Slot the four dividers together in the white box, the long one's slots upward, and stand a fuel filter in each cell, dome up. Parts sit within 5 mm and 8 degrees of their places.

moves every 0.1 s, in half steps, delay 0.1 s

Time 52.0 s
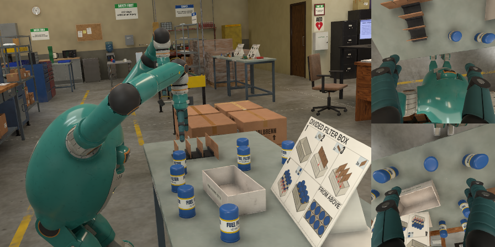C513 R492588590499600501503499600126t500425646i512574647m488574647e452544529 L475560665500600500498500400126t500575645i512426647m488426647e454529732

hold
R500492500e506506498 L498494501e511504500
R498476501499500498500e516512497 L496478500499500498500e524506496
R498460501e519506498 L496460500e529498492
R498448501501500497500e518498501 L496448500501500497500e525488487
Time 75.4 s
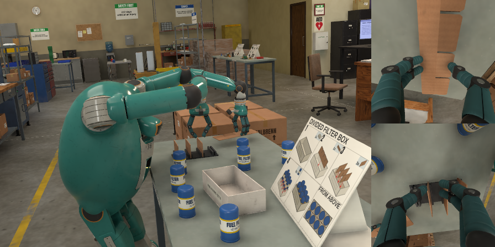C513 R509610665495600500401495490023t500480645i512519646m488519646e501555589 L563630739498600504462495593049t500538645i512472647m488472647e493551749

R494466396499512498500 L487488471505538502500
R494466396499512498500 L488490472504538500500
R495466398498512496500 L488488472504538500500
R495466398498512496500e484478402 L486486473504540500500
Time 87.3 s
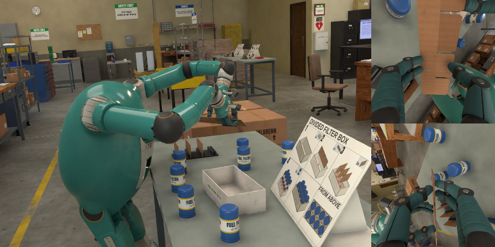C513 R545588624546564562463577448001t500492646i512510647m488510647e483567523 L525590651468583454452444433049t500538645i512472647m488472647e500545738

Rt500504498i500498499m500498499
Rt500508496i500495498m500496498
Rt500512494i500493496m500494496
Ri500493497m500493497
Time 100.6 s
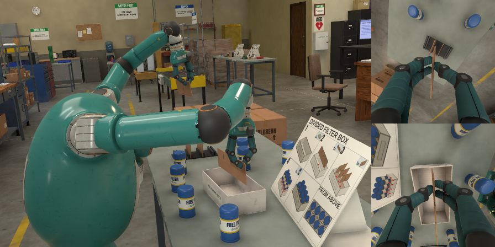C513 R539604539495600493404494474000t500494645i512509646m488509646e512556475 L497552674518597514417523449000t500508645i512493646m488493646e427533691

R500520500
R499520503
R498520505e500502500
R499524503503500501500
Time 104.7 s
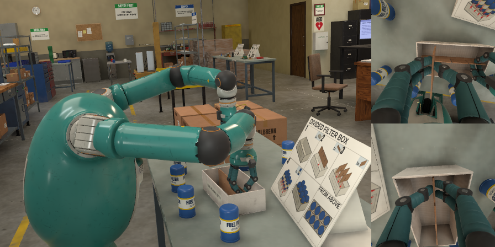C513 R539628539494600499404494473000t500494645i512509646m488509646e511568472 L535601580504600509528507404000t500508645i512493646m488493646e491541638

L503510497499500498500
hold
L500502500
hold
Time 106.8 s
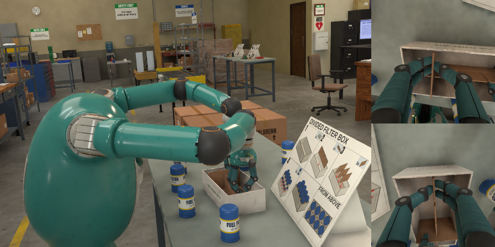C513 R539628539494600499404494473000t500494645i512509646m488509646e511568472 L535626580498600508529508405000t500508645i512493646m488493646e494556636

Rt500502499i500498499m500498499 L500514500t500497499i500503499m500503499
Rt500499500i500501500m500501500 Lt500501500i500499500m500499500
Rt500498500i500502500m500502500 Lt500502500i500498500m500498500
Rt500497500i500503500m500503500 Lt500503500i500497500m500497500
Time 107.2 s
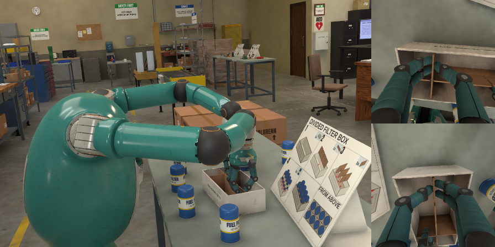C513 R539628539494600499404494473001t500492645i512510646m488510646e511568472 L535628580499600508528508404000t500509645i512492646m488492647e494557636

Rt500496500i500504500m500504500 Lt500504500i500496500m500496500
Rt500491500i500507500m500507500 Lt500507500i500493500m500493500
R500498500i500505500m500504500
Ri500503500
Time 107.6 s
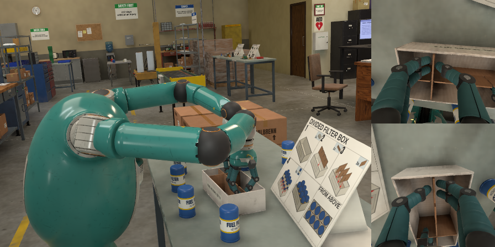C513 R539628539494600499404494473012t500486646i512515646m488515646e511568472 L535628580498600508528508404010t500514645i512487646m488487646e494557636

Lt500502500
hold
hold
R500480500 L500480500
R500456500 L500456500500496500500
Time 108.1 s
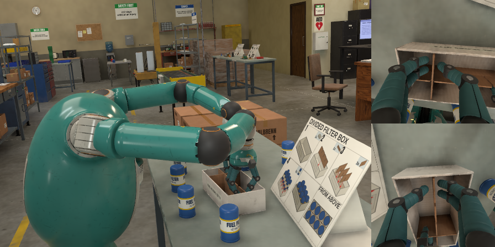C513 R539626539494600499404494473017t500482645i512516646m488516646e511567472 L535627580498600508528508404016t500517645i512484646m488484647e494556636

R503430501500502496500 L499432507500488500500
R507416501501504493500 L496420517501478502500t500503500i500497500m500497500
R513402505503504492500e499446503 L490418542501470502500
R519396509503504492500 L485428565500468500500
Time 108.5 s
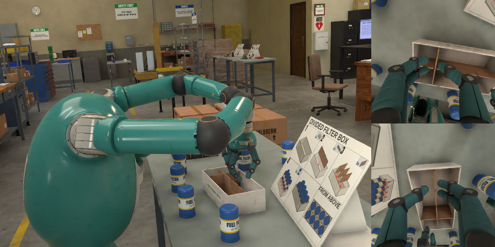C513 R541608540498600501403498475017t500482645i512516646m488516646e511558472 L534610585497600508542508410020t500519645i512482646m488482647e491547640

R524396511502504490500 L481450587500466500500
R530398513502504490500 L479472598501466502500
R535400515502504490500 L477490604501466502500
R536398517502504490500 L475500604500466500500
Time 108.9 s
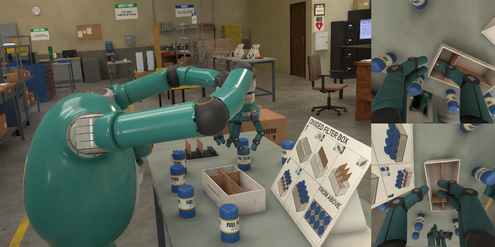C513 R547586543505600503403506478017t500482645i512516646m488516646e512548476 L529603605495600507564508423022t500520645i512481646m488481647e483543657

R536404517500504491500e498442540 L475508604500466500500e447494573
R535410515500504491500e493432538 L477510604501466502500
R528432514e493446534 L477512604501466502500
R522458510 L475514604501466502500
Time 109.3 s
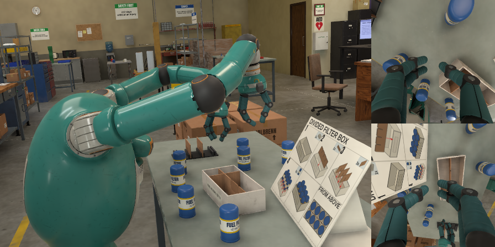C513 R554567546511599504403511481017t500482645i512516646m488516646e511535485 L524605628493600505581508442022t500520645i512481646m488481647e471543673

R513480505 L477510604500466500500
L477510602500466500500
L477512602500466500500
L475512604500466500500
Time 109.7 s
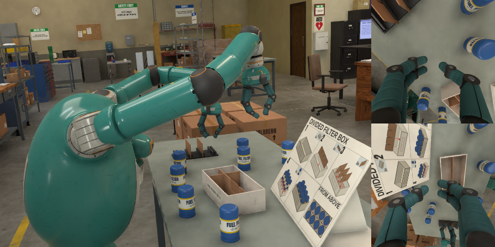C513 R556564547511599504403511481017t500482645i512516646m488516646e511534487 L519607647493600503592508462022t500520645i512481646m488481647e460544681

R500500500 L475512604500466500500e444500531
L477512604501466502500e449496524
L477512604501466502500
L477514604500466500500
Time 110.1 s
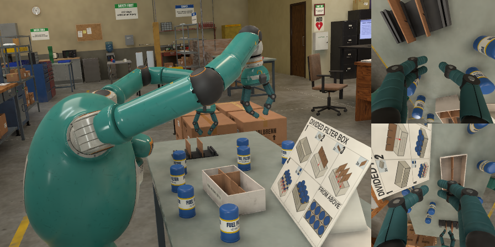C513 R556564547511599504403512481017t500482645i512516646m488516646e510534487 L514609670491600501599509487022t500520645i512481646m488481647e448544688

L477512604502466499500
L477512602502468499500
L479514592500472500500
L482516580500478500500
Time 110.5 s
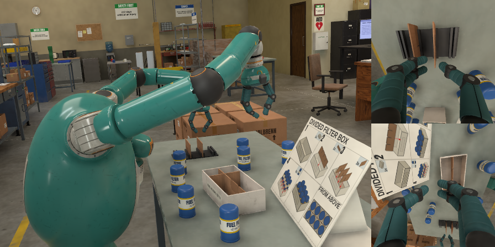C513 R556564547511599504403512481017t500482645i512516646m488516646e511534487 L508612692492600499599508512022t500520645i512481646m488481647e440545692

L487518556
L492516532502496499500
L497512512
L499506503
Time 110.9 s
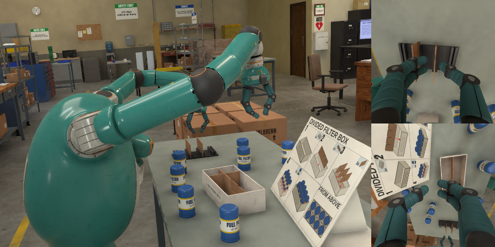C513 R556564547511599504403511481017t500482645i512516646m488516646e511534487 L506616703492600499598508519022t500520645i512481646m488481647e437547693

L502504499
hold
hold
hold
L502512499t500498500i500501500m500502500
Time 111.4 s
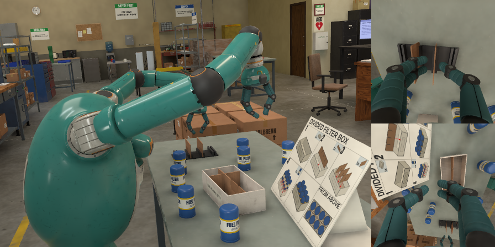C513 R556564547511599504403511481017t500482645i512516646m488516646e511534487 L506616703492600499598508519022t500520645i512481646m488481647e437547693

L502526499t500494499i500504499m500505499
L502538499t500495500i500505500m500505500
L500538500t500496500m500505500
L500536500t500497501i500504501m500504501
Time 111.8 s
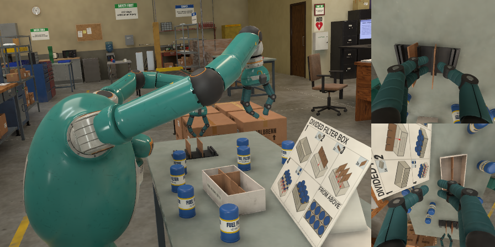C513 R556564547511599504403511481017t500482645i512516646m488516646e511534487 L506621702492600499598508519015t500516645i512484646m488484646e438549693

L500530500499502498500t500496500i500504500m500505500
L500518500t500496500i500505500m500505500
L500506500t500495500i500505500m500506500
Lt500496500i500505500m500505500
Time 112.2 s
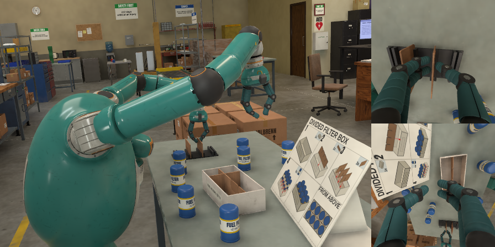C513 R556564547511599504403511481017t500482645i512516646m488516646e511534487 L506628702492600499598508518006t500512645i512488647m488489647e439551693

Lt500496500i500505500m500505500
R498500496 Lt500499500i500503500m500502500
R494500481500502500500 Lt500494497i500504498m500505497
R484502459500506500500 L500496500t500488494i500508496m500509495
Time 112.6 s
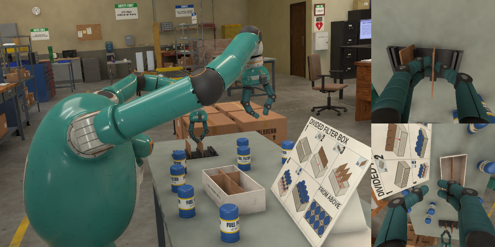C513 R556564546511599504403512481017t500482645i512516646m488516646e510534486 L506627702493600499598508518000t500510646i512492647m488493648e439551693

R475502432500510500500e476492430 L500480500t500485492i500510495m500512494e499486498
R468502411498514501500e462484412 L500462496502502499500i500510495
R462500401498516501500e456488408 L503454481502508499500
R461504399498516501500 L507458462501514502500
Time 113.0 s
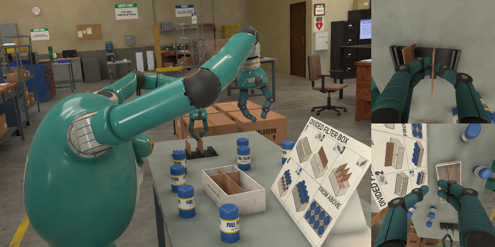C513 R550564530512599503401512489017t500482645i512516646m488516646e503532468 L507622702493600499598507517000t500508645i512493646m488493646e438548693

R463502399498516501500 L515466435501522502500
R463498399498516501500 L522472410502528499500
R463496399498516501500 L523478398502530499500
R463494400498514501500 L525482396501532502500
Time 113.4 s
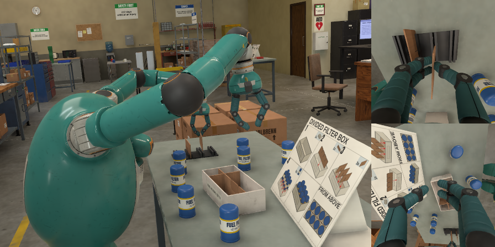C513 R541565508512599500401512501017t500482645i512516646m488516646e492533450 L510615686493600502600507500000t500508645i512493646m488493646e441546691

R463494400498514501500e432496438 L523486396501532502500
R463494400496516502500 L523486398500532500500
R464492402498516501500 L523484398500532500500
R467498408498514501500 L523486398502532499500e553492471
